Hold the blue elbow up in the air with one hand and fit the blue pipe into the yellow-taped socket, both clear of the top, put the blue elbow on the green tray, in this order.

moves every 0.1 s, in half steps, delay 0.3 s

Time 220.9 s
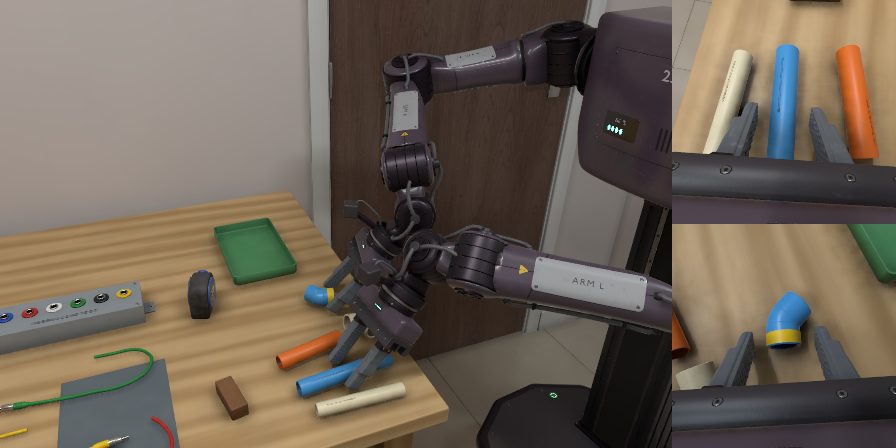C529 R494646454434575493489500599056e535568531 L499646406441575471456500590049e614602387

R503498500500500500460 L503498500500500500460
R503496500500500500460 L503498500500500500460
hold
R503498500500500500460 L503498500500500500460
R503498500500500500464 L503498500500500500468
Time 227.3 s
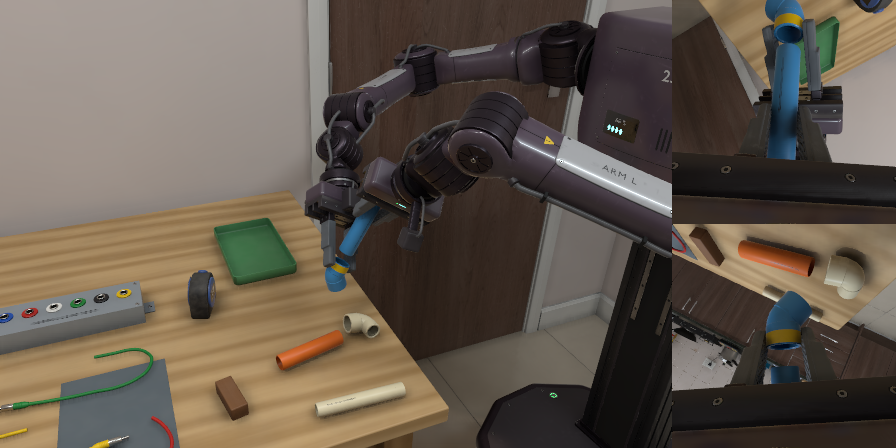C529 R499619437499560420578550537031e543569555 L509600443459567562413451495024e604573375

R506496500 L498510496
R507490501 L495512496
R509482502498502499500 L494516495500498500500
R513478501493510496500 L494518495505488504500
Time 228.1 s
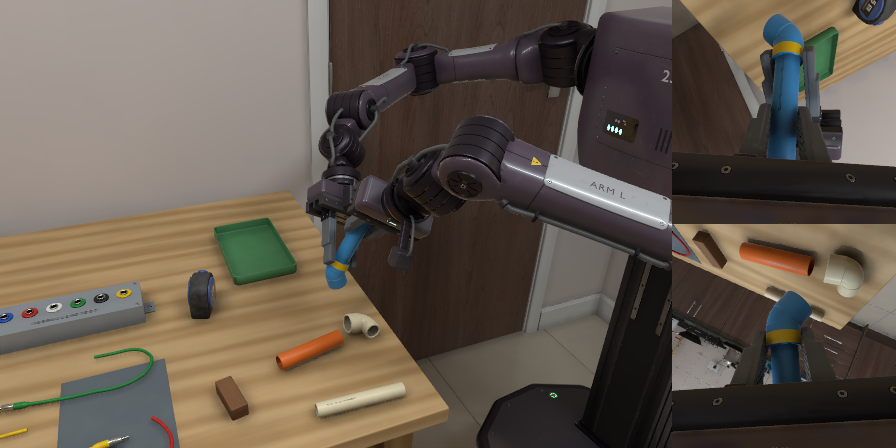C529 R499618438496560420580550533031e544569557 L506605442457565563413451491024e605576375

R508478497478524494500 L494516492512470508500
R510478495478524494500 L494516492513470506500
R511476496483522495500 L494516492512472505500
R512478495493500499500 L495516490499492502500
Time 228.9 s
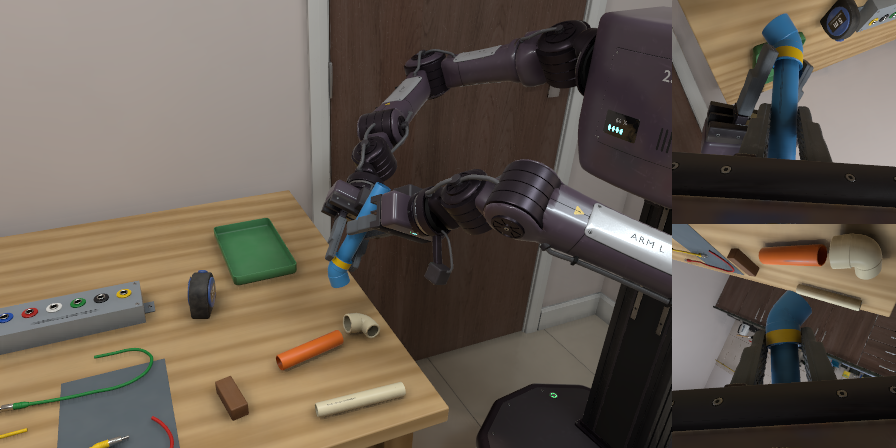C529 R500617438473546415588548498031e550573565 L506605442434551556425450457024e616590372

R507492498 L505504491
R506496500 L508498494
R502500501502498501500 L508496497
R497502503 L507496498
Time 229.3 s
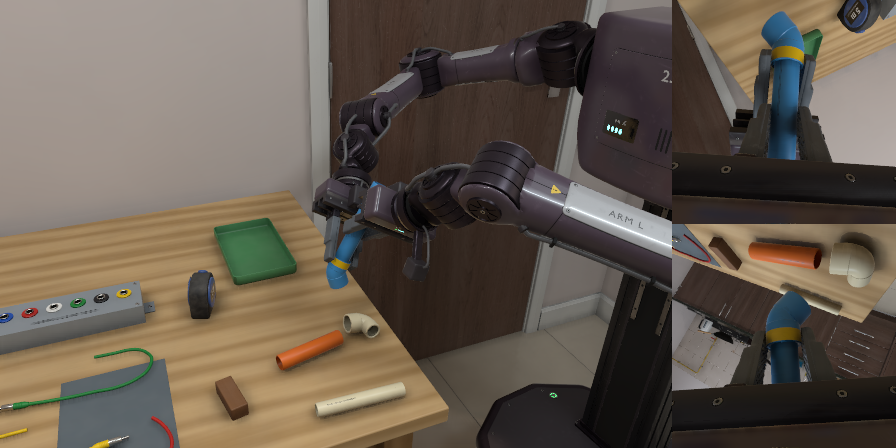C529 R500617437489553416584550520031e547572560 L505605442447559561417450477024e609582374

hold
hold
hold
L507494498498502499540
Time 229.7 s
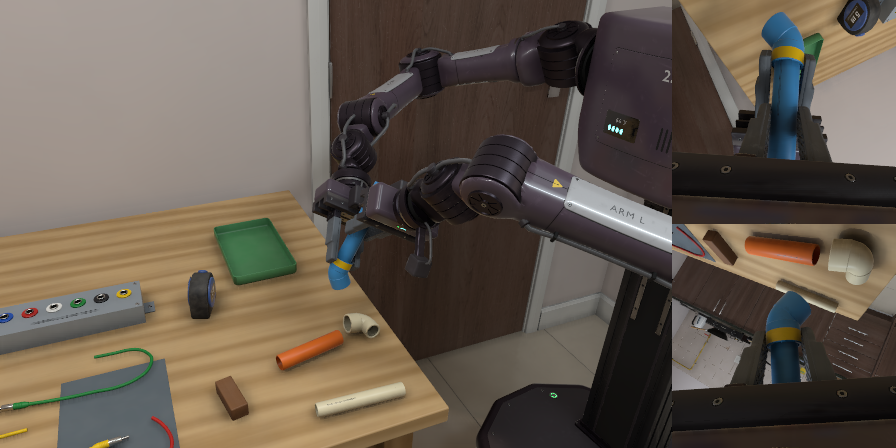C529 R500617437490553416584550521031e547572560 L506605442447560560417449477024e609582373

L507494498498502499540
L507496498498502499540
L507496498497502500540
L504496498499502502527
L503498500500500500500
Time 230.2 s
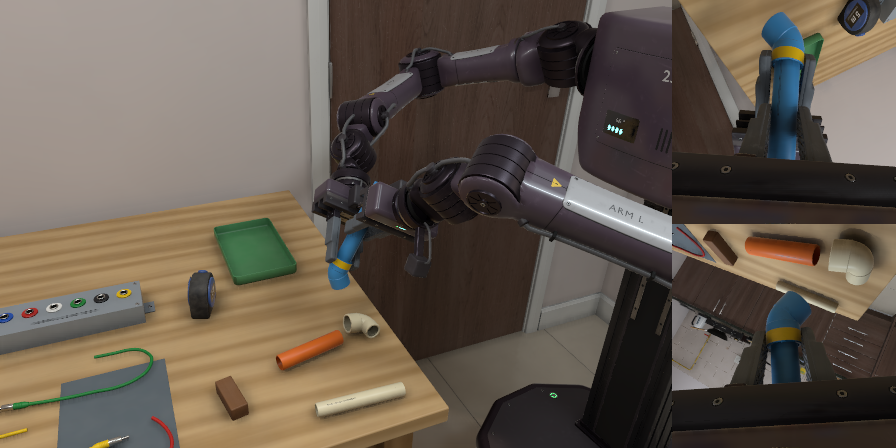C529 R500617437490553416584550521031e546572560 L506605442447560560417450478031e609582373

L503498500
hold
L504496498
L508494491
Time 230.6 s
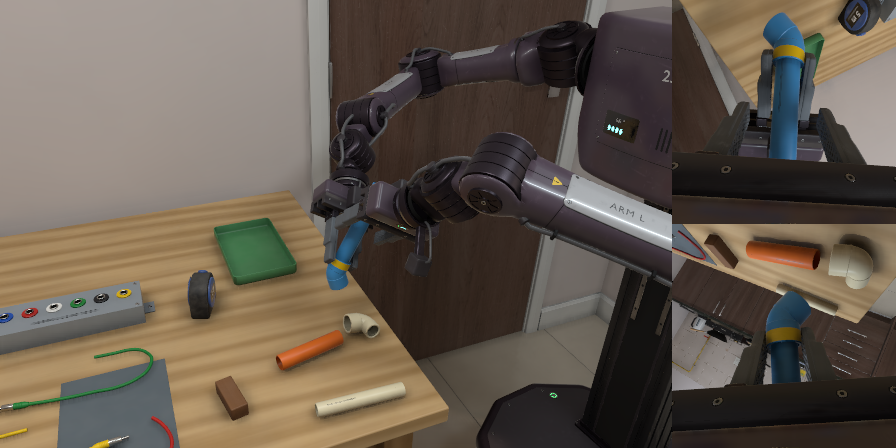C529 R499618437490554416584550522031e546571560 L506605442448561560416450478065e609581373

R503500500502500501500 L513490479
R499502507506496505500 L522480466
R493506517512492511500 L530472454
R484508531518490519500 L535464454
R477510538523488523500e491476495 L534462461
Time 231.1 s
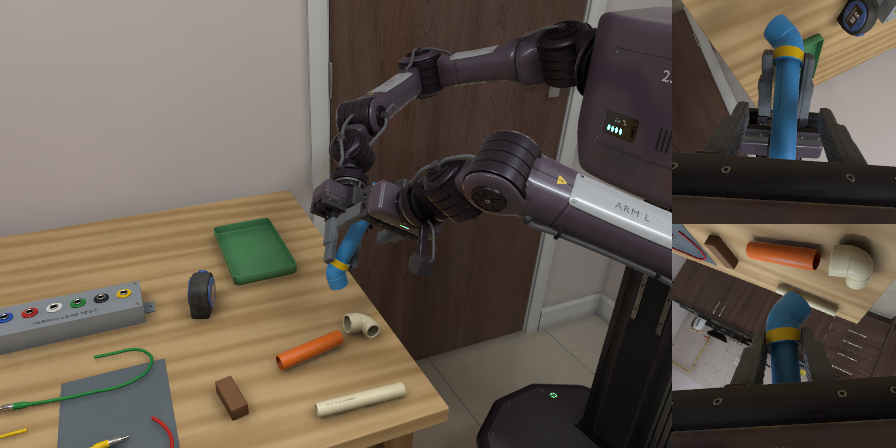C529 R499618437490554416584550522031e546571560 L507604440448561560417449478065e610581372

R470510546527488524500 L525468471
R465508552527488524500 L517478483
R464508553527486524500 L509488492
R461508554528488522500
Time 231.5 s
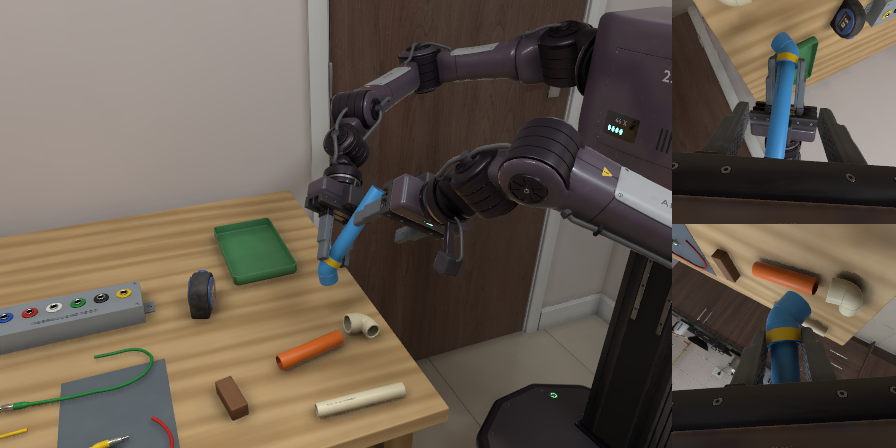C529 R495620445488565425573557537031e545566560 L514596430447561560417449478065e617578365

R461508554528488522500
R459506552528488522500
R459504552528492522500
R459504552528492522500
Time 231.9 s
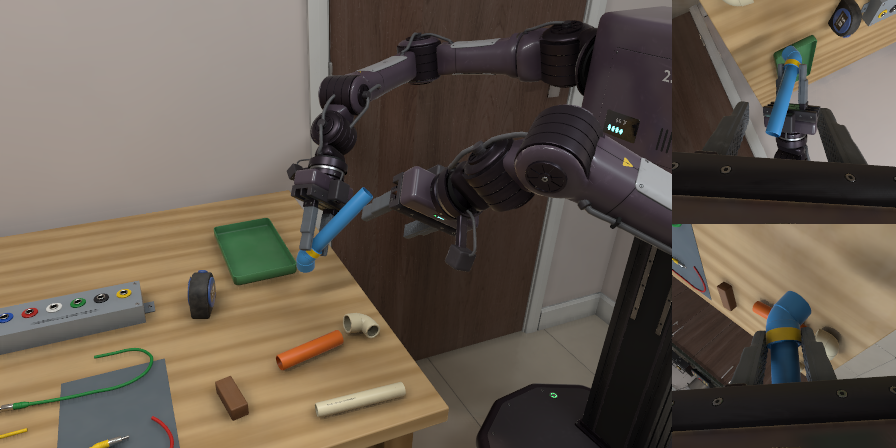C529 R485623457482576438557559556031e544562559 L516594428448561560416449478065e618578364

R458504554531492522500
R458506554533494521500
R459508552531498519500
R459508552531500519500e490488484
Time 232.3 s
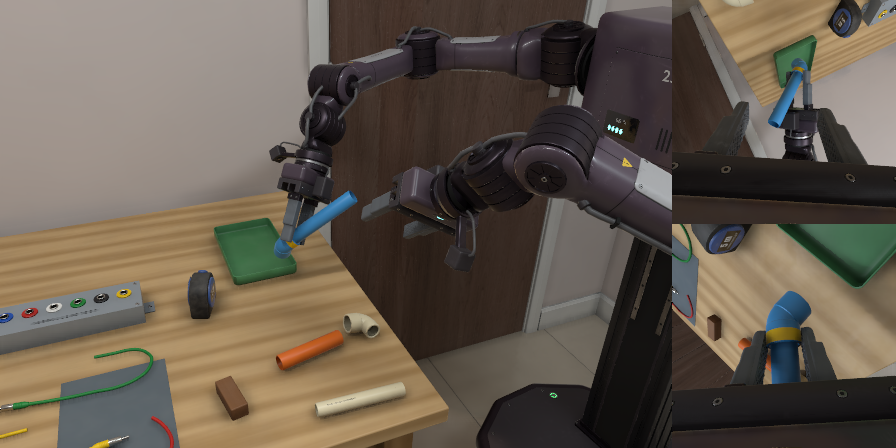C529 R477624467473583452544555571031e543560558 L516594428448561560416449478065e618578364

R459508552534502519500e487484478
R462508549534506516500
R465510549532510515500
R466512548532514515500
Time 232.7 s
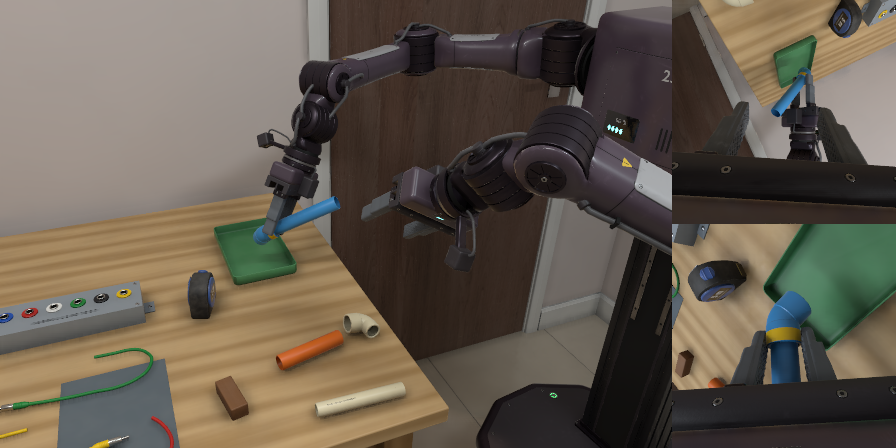C529 R465626481460588475534540585031e541557555 L516594428448561560416450478065e618578364

R469512545531518514500
R473514540529520512500
R475516537529524509500
R478516534527526508500
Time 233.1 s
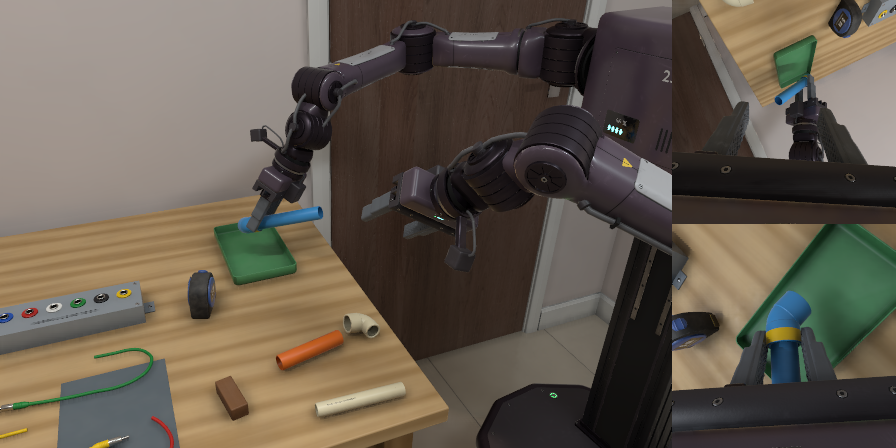C529 R458629491450587497537524590031e539556550 L516594428448561560416450478065e618578364

R484518531523528507500
R489522528522530506500
R492522525520532504500
R496520520517532505500
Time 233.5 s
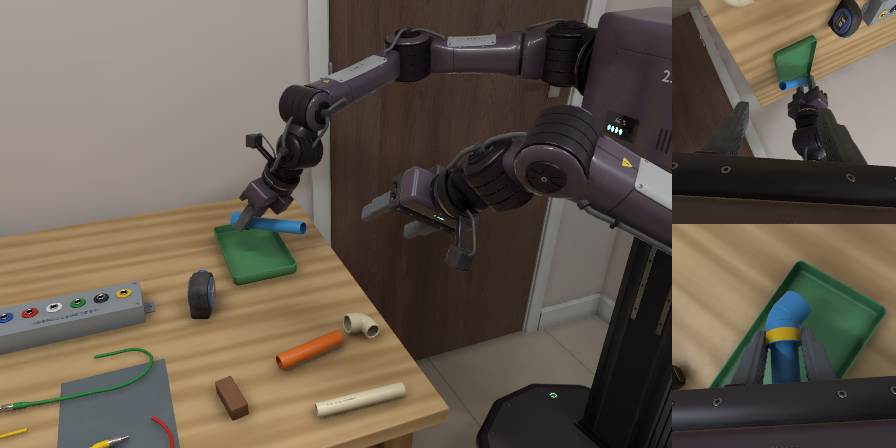C529 R450634500446579528553506585031e535559534 L516594428448561560416450478065e618578364

R498522514512526505500
R502522510507516504500
R502520507504508501500
R503518505
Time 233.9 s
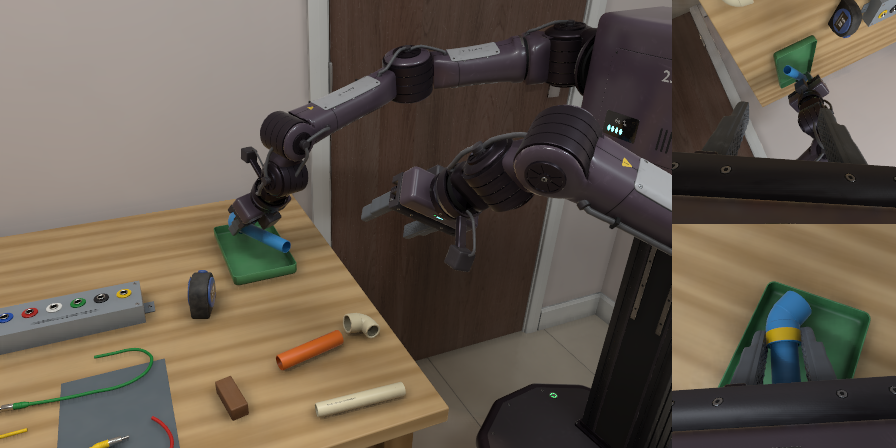C529 R448638505452573549570498572031e534563519 L516594428448561560416450478065e618578364

R506514502
R506512502
hold
hold
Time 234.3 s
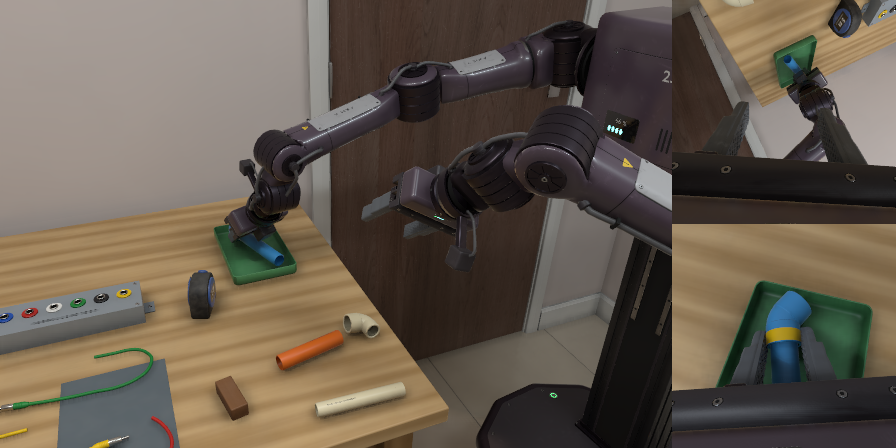C529 R447644507455570556575496566031e536568509 L516594428448561560416449478065e618578364

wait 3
L502498501
R507496501
hold
hold
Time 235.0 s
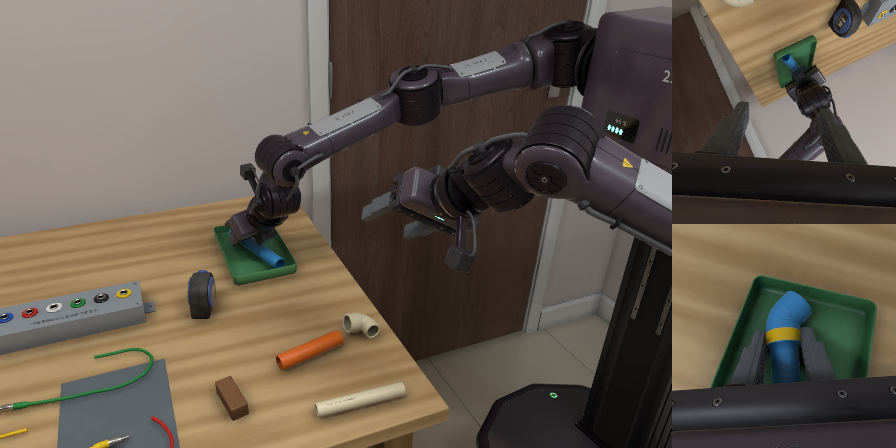C529 R447645507455570555575496566031e536569508 L516594428448561560416450478065e617578364

hold
R506496502502500501513
hold
hold
hold
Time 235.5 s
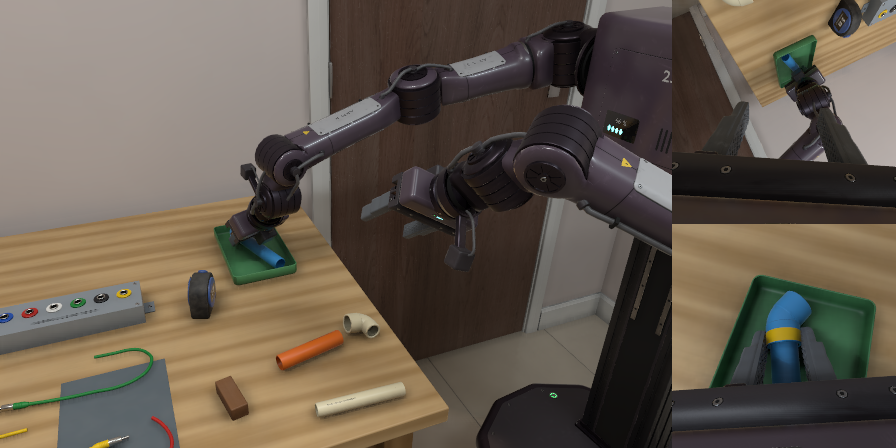C529 R447645507455570556575496566031e536569509 L516594428448561560416449478065e617578364

R506494500
R508480497
R511462494
R518438486
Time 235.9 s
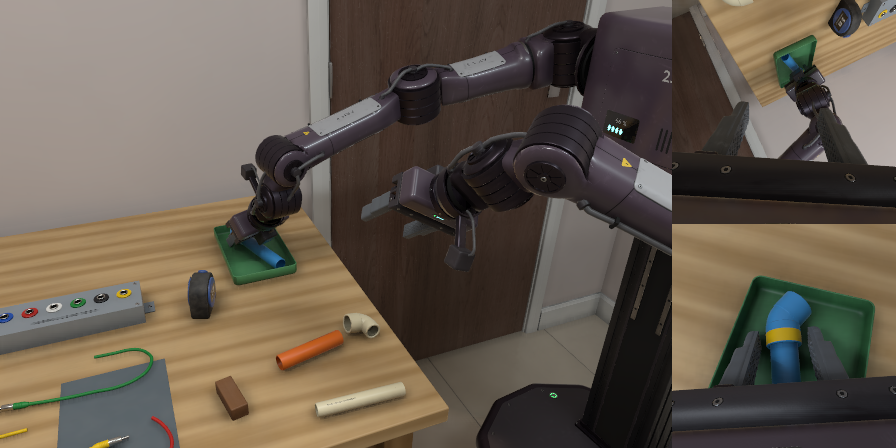C529 R447645507455570556575496566044e536569509 L516594428448561560416449478065e617578364

R521422482
R519432485
R515452489e498476490
R512462486498500499500e499462477
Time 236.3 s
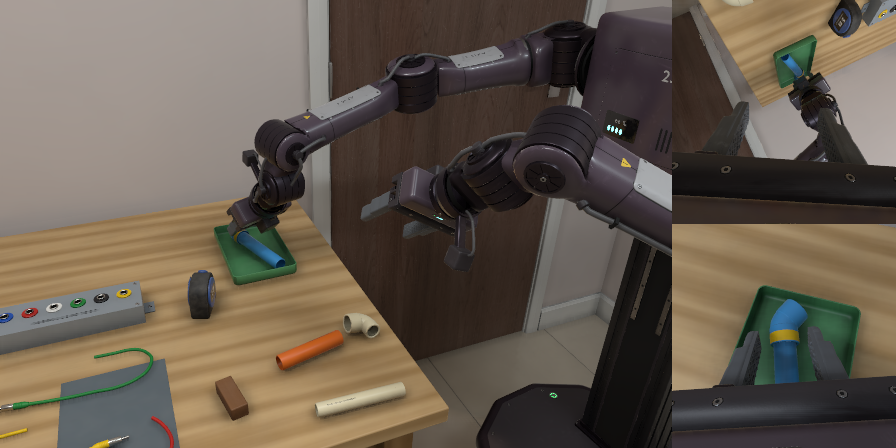C529 R449635504454569556575496566044e535564512 L516594428448561560416450478065e617578364

R512462486e501448469
R514460491e502450470
R514460491e506460476
R512464492e507466480
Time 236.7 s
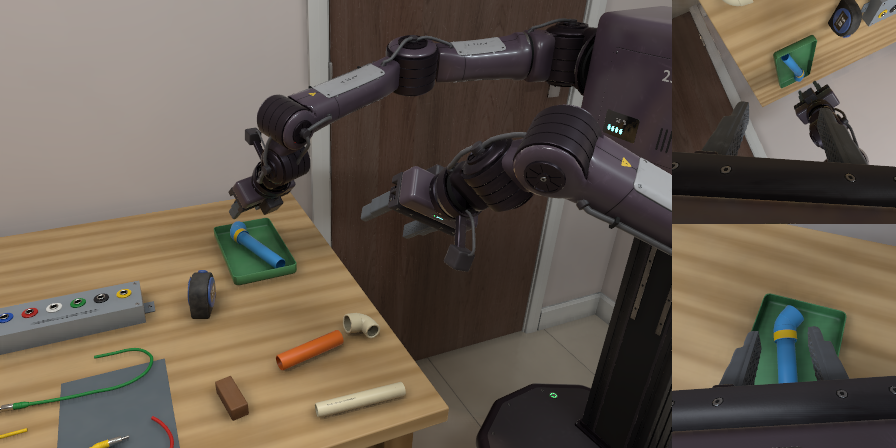C529 R452624501455570555575496566044e534553512 L516594428448561560416450478065e617578364

R508478497e504482480
R506492500
hold
hold
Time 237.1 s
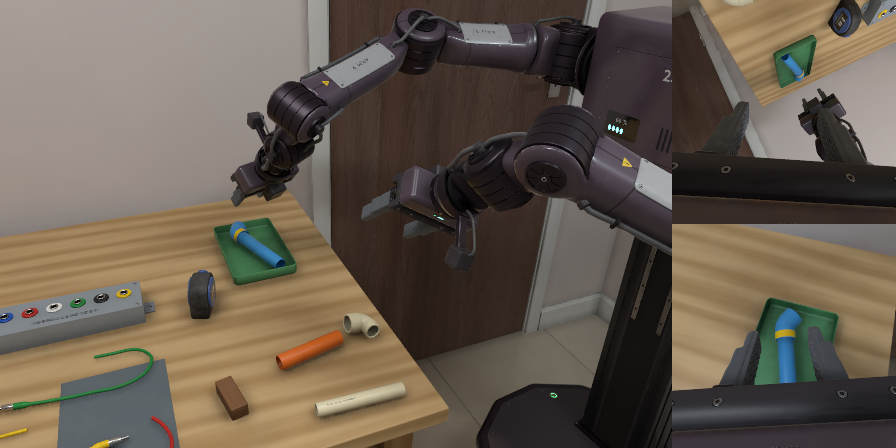C529 R454617499455570555575497566044e535544509 L516594428448561560417449478065e617578364

hold
hold
hold
hold
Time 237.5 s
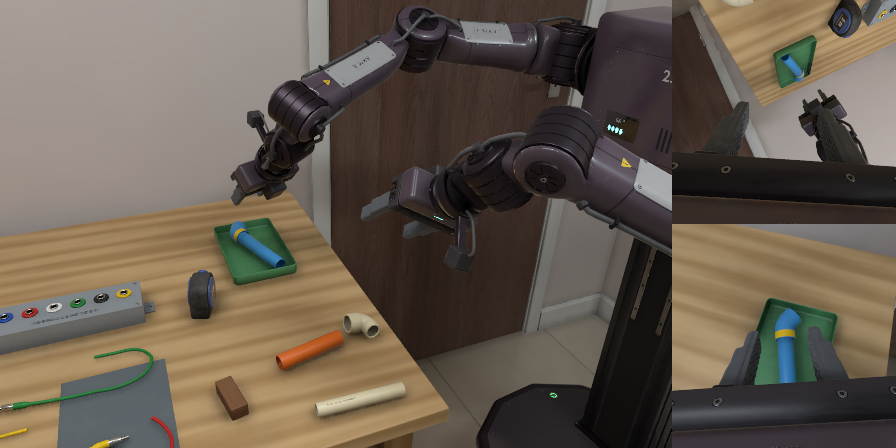C529 R454617499455570555575496566044e535544509 L516594428448561560416450478065e617578364

hold
hold
hold
hold
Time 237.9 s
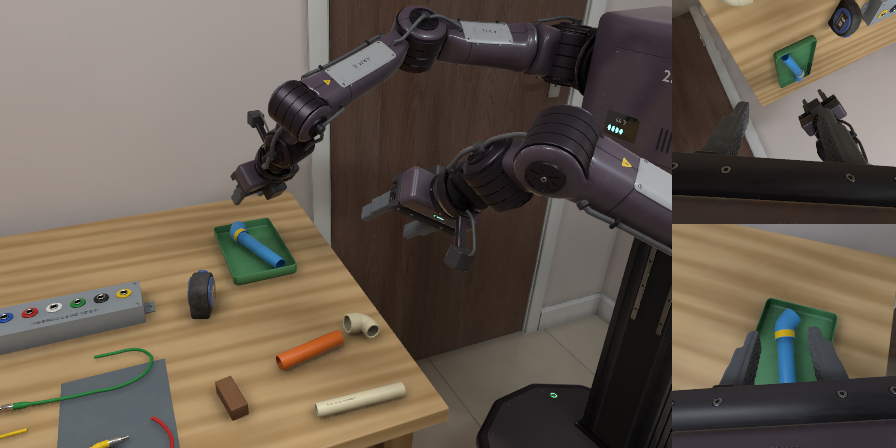C529 R454617499455570555575496566044e535544509 L516594428448561560416449478065e617578364

hold
hold
hold
hold
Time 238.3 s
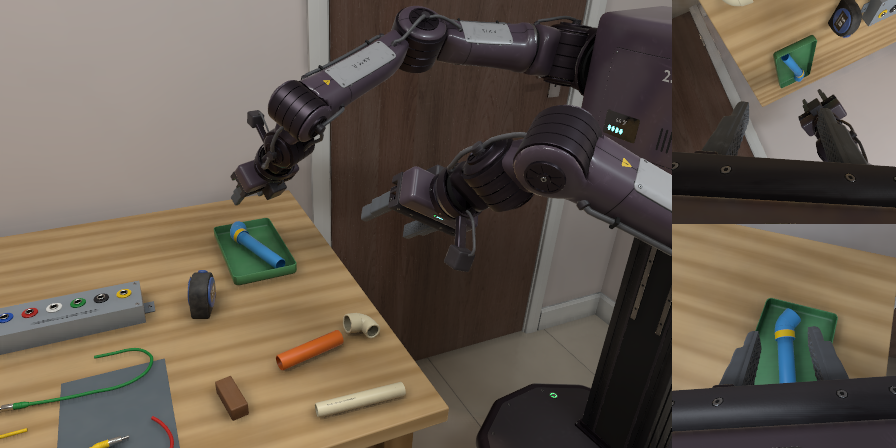C529 R454617499455570555575496566044e535544509 L516594428448561560416449478065e617578364

done
